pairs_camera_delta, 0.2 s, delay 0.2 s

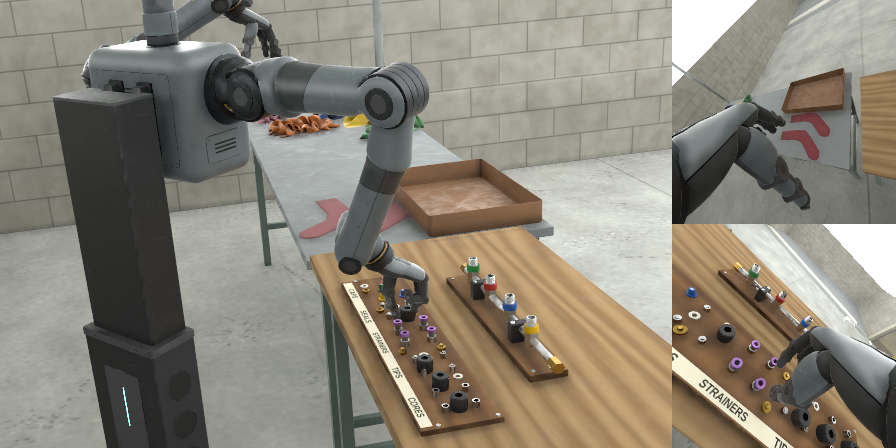R 145 175 1724, 7 94 33, 94 -17 28, 16, tips 17 24 124, 25 69 125, 6 44 75, -13 40 67. L -195 -430 2168, 7 94 33, -61 31 -73, 96, tips 17 13 122, 29 -106 123, 6 -107 125, -18 -107 121. Base. Camera 841, -7 -94 -34

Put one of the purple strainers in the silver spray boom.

R: position x=-1 y=+11 z=+10 rotation rx=-0.7 ry=-0.4 rz=-0.3 grip=+1 thumb thumb_x=+0 thumb_y=+0 thumb_z=+0 index index_x=+0 index_y=+0 index_z=+0 middle middle_x=+0 middle_y=+0 middle_z=+1 ring ring_x=+0 ring_y=+0 ring_z=+0 | L: position x=+0 y=+0 z=+0 | base forward=+0 left=+0 turn_left=+0.0
